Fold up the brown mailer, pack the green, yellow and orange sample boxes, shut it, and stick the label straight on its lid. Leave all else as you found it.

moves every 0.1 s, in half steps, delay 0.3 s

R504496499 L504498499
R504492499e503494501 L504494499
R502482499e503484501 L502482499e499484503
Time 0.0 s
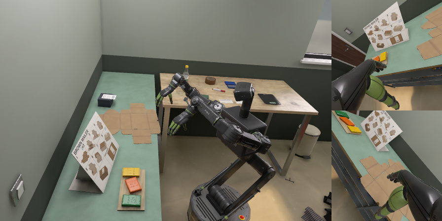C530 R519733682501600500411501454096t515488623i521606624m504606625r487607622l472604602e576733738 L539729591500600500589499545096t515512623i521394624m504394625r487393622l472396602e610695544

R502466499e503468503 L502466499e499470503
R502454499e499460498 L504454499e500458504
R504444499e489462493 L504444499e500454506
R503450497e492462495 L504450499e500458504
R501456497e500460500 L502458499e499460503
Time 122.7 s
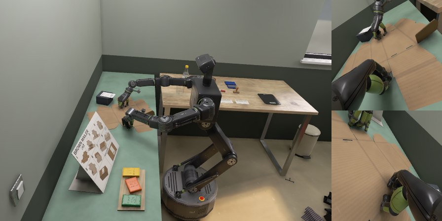C530 R433783739499600499436498423012t517528606i517566608m506543574r490540566l479539560e518728779 L457779664514599508549500413000t515454621i523446626m503454623r488451620l472411609e518719593

hold
hold
hold
Lt499503500
hold
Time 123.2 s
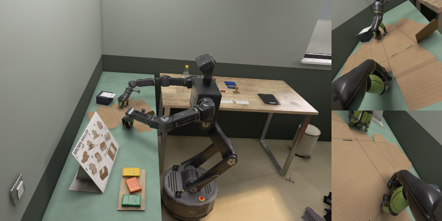C530 R433783739499600499436498423012t517528606i517566608m506543574r490540566l479539560e518728779 L457779664514599508549500413000t515454621i523446626m503454623r488451620l472411609e518719593

Li499501500
L504518496
L508514496498498498500i499501499e500496496
L510512496
L512508499498498496500
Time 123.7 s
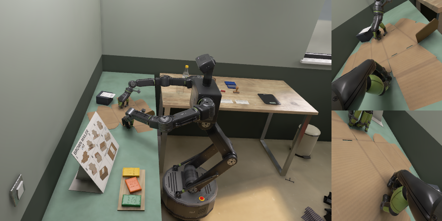C530 R433782738499600499436498423012t517528606i517566607m506543574r490540566l479539560e518728779 L457779664514599508549500413000t515455620i522446626m503454623r488451620l472411609e518719593

L512506501498498496500t499502501
Ri498504504 L512506503500496498500
Ri498505504 L512506503i500502500
Rt500499502 L512506503500498498500
L512506503498498498500
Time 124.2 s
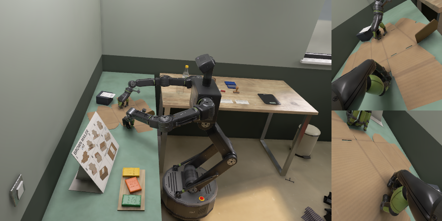C530 R433783739499600499436498423012t517528606i517566607m506543574r490540566l479539560e518728779 L458778664515599508551499414000t515455620i522446625m503453624r488450621l472411609e518717591

L512506503498496498500t498501501
L510506504
Ri499503504
hold
Ri499502504
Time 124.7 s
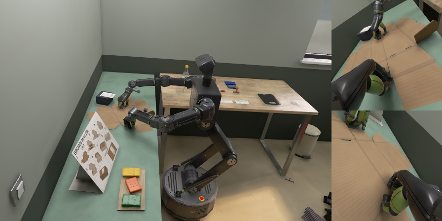C530 R433782738499600499436498423013t517528606i517568608m506543574r490540566l479539560e518728779 L461778664514599508554499416000t514455621i522447626m503453624r487450621l472411609e519716589

Ri499502504
Li499502499
Ri499502503 L506506502500500498500
hold
L506506504i500502499
